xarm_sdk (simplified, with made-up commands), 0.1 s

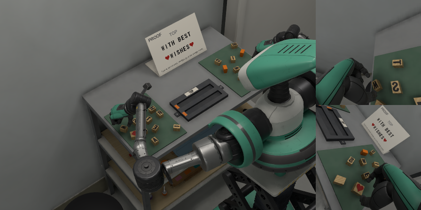R 406 -337 911, -1 0 -100, 87 50 -1, 23, tips 15 20 124, 15 72 125, 6 43 73, -10 40 65, -21 39 59. L 523 368 911, 0 1 -100, -87 -49 0, 23, tips 15 -20 124, 15 -72 125, 6 -43 73, -10 -40 65, -21 -39 59. Base. Camera -522 901 2315, 55 -38 -75, -61 -79 -5
right.set_servo_cartesian([406.3, -337.3, 911.5, -179.4, -0.3, 119.7])
right.set_gripper_position(202)
right.move_thumb(15.3, 19.9, 124.2)
right.move_index(15.4, 71.9, 125.0)
right.move_middle(6.5, 43.4, 73.1)
right.move_ring(-9.6, 40.2, 64.6)
right.move_little(-21.4, 39.0, 58.6)
left.set_servo_cartesian([522.8, 368.2, 911.2, -179.7, 0.3, -60.5])
left.set_gripper_position(204)
left.move_thumb(15.4, -19.6, 124.2)
left.move_index(15.4, -72.0, 125.1)
left.move_middle(6.4, -43.3, 73.0)
left.move_ring(-9.8, -40.4, 64.7)
left.move_little(-21.1, -39.4, 58.7)
base.move(0.0, 0.0, 0.0)

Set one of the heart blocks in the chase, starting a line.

right.set_servo_cartesian([406.4, -337.2, 911.3, -179.4, -0.3, 119.7])
right.set_gripper_position(256)
right.move_thumb(15.3, 16.9, 124.7)
right.move_index(15.4, 77.7, 125.5)
right.move_middle(6.4, 43.4, 74.9)
right.move_ring(-9.7, 40.6, 66.3)
right.move_little(-21.3, 39.3, 60.1)
left.set_servo_cartesian([523.0, 368.1, 911.4, -179.7, 0.3, -60.5])
left.set_gripper_position(254)
left.move_thumb(15.4, -16.7, 124.7)
left.move_index(15.4, -77.7, 125.5)
left.move_middle(6.4, -43.4, 74.9)
left.move_ring(-9.8, -40.8, 65.7)
left.move_little(-20.7, -39.4, 59.7)
base.move(0.1, -0.3, 0.0)
